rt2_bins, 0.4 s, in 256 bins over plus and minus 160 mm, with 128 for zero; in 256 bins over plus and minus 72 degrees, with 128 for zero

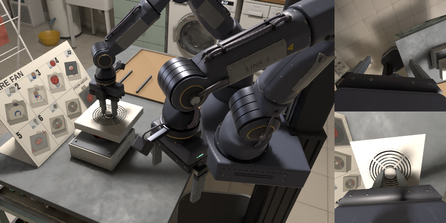R 503 -1 135, -1 -1 -100, -95 31 0, 33. L 251 424 321, 0 0 -100, 70 -71 0, 110. Base. Camera 249 834 805, 4 -79 -61, -100 -9 4

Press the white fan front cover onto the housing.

0 132 138 125 128 128 128 254 128 128 128 128 128 128 0 128 128 128
